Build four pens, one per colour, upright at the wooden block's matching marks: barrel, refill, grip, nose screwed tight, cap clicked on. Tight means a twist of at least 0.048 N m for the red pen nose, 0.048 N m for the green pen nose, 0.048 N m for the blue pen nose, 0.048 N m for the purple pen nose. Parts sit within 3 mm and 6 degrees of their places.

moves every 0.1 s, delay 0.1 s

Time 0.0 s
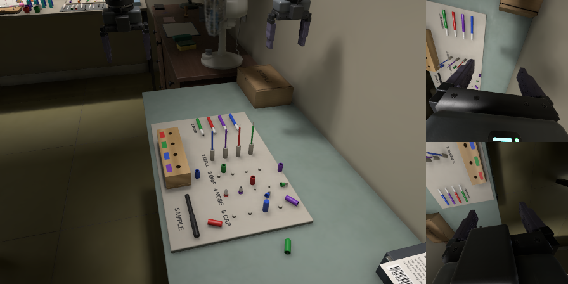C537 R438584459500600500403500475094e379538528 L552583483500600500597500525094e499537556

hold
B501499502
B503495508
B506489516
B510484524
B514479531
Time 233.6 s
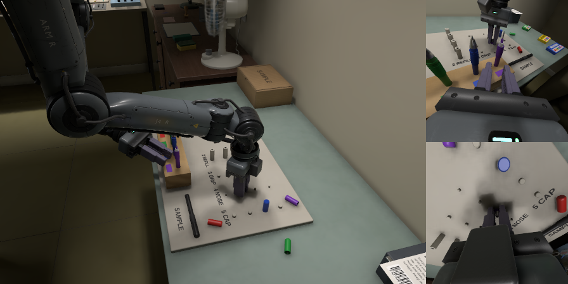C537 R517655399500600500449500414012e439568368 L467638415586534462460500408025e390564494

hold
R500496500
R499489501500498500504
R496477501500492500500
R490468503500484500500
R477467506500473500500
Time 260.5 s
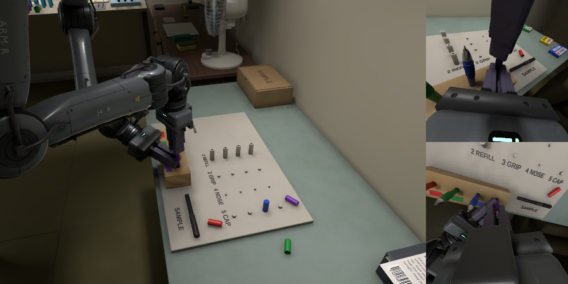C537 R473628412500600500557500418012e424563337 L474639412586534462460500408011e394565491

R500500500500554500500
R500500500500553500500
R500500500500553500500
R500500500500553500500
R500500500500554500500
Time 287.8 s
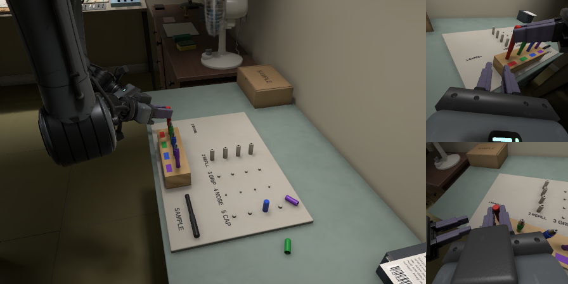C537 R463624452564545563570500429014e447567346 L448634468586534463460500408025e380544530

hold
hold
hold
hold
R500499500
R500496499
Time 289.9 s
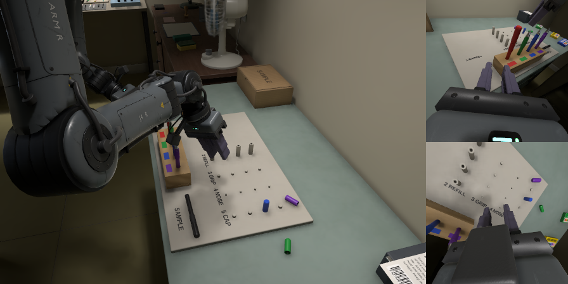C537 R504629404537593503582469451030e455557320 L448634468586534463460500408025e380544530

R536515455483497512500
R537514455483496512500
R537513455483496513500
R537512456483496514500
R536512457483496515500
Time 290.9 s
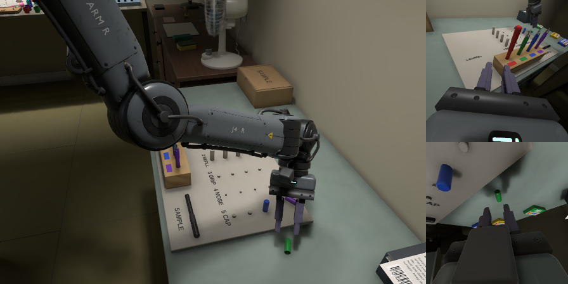C537 R541646359491584446597496478030e474560347 L448634468586534463460500408025e380544530

R500512496497499504500
R500506498
hold
hold
hold
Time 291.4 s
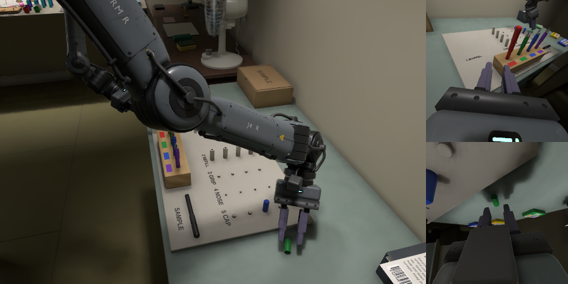C537 R542650357487581443598500479030e482557353 L448634468586534463460500408025e380544530

hold
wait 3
R500503500
R499506500
R499509500
R500512499
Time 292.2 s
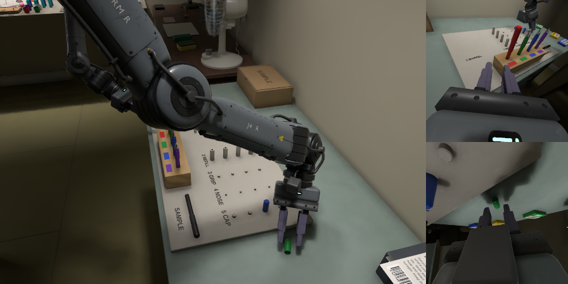C537 R541652357487581443598500479030e482557354 L448634468586534463460500408025e380544530

R501509499
R501505500500500499470
hold
R499501500500500500500
hold
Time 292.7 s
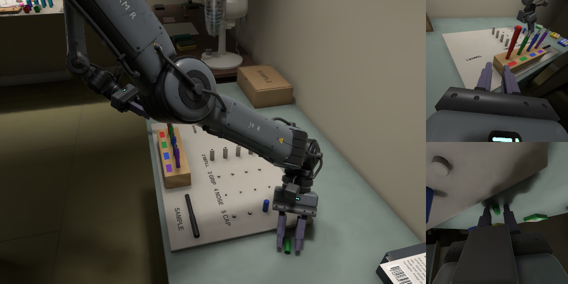C537 R541655357488581443598500479030e484556357 L448634468586534463460500408025e380544530

hold
hold
hold
R500496500
R500491502501500499500
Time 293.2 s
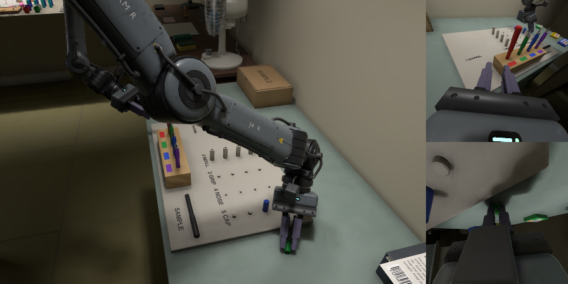C537 R541655357488581443598500479013e484556357 L448634468586534463460500408025e380544530

R496485506504501496500
R490479511508502492500
R481479520511503488500
R472481531514504485500
R465483538516505484500
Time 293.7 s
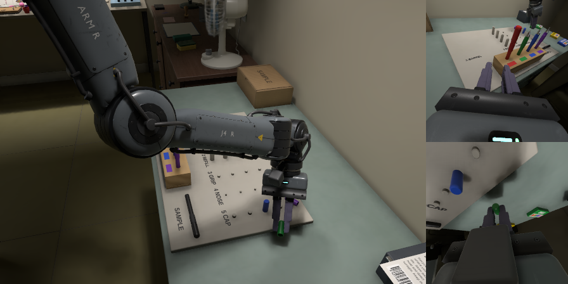C537 R535646364499589455596489475013e470561345 L448635468586534463460500408025e380544530

R463484541517505484500
R463484541518505485500
R462483542518505487500
R461483543518505488500
R463483543518505488500
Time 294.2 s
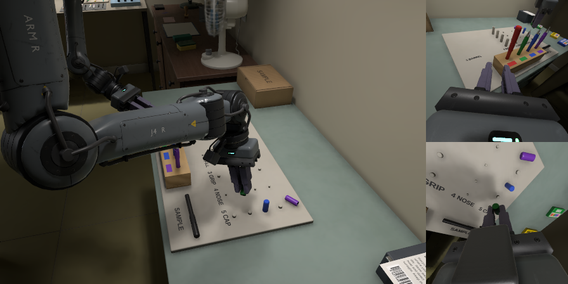C537 R514636387522596485588474459013e445563330 L448634468586534463460500408025e380544530

R464483541517504489500
R465482540517504490500
R464482540518504491500e525490488
R462481541518503492500
R461480541519503492500
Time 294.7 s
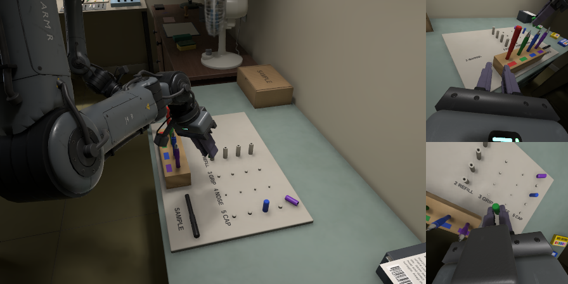C537 R494626409540590515578475443013e452555317 L448634468586534463460500408025e380544530

R462478540520504492500
R462478539521504492500
R462480539522504492500
R467485536522503493500
R474494529521502493500
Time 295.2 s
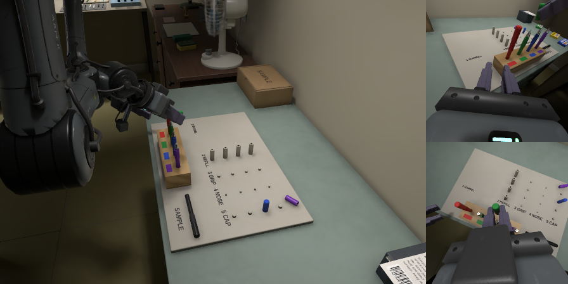C537 R472614431554571545571490431013e447560325 L448634468586534463460500408025e380544530

R482503520517501495500
R491510509509500498500
R499511502e505500502
R501507500e505500501
R501503500
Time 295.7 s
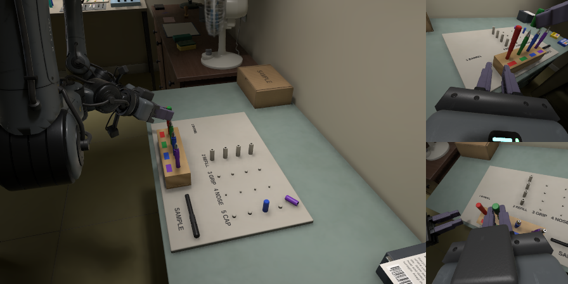C537 R466617438558558557570500428013e443562328 L448634468586534463460500408025e380544530

hold
hold
hold
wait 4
R500503500
R500506500
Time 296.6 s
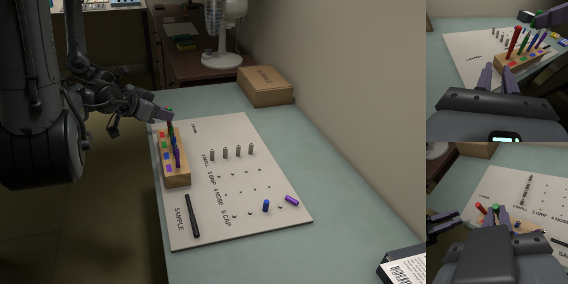C537 R466617438558558557570500429013e443562328 L448634468586534463460500408025e380544530

R499507500
R499508500
R500506500
R500504501
R500505500
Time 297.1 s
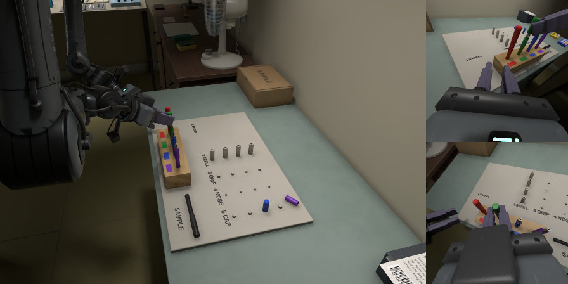C537 R466621438558558557570500429013e443562329 L448634468586534463460500408025e380544530

R500506500
R500506500
R500506500
R501506500
R501506501
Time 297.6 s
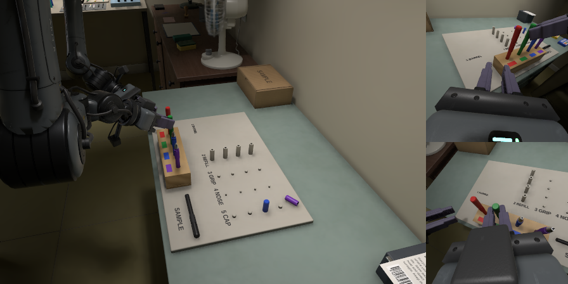C537 R466624438558558557570500429013e442562330 L448634468586534463460500408025e380544530

R501508500
R500509499
R499510499
R500510500
R499508499
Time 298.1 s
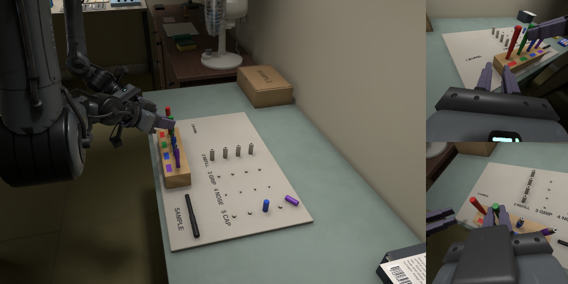C537 R466625439559556558570500428014e442563331 L448635468586534463460500408025e380544530

R499505498
R498503498
R498502498
R499502499
hold
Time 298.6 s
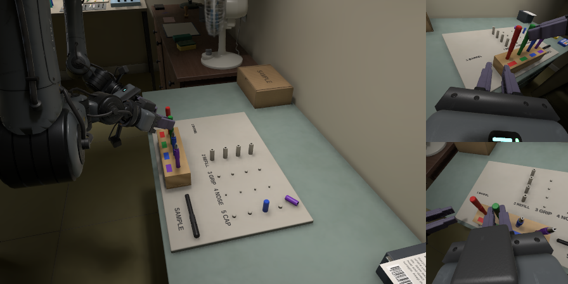C537 R466625439559557557570500428013e442563330 L448635468586534463460500408025e380544530

hold
hold
R500500500500500500500
hold
hold
hold
R500500500500500500512
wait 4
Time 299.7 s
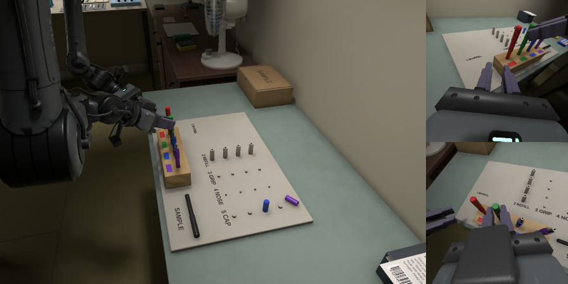C537 R466625439559557557570500428024e442563330 L448634468586534463460500408025e380544530

hold
R500499500
R500496499
R499489499499500501500
R499476499
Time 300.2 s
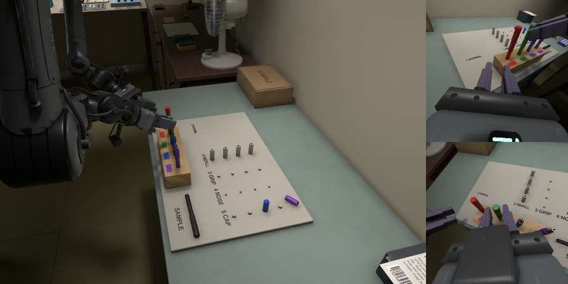C537 R466624439559557557570500428025e442562330 L448634468586534463460500408025e380544530

R506471495498500502500
R519481484495502509500
R533495474491503514500e528487477
R541508468490503515500
R542517467491503514504
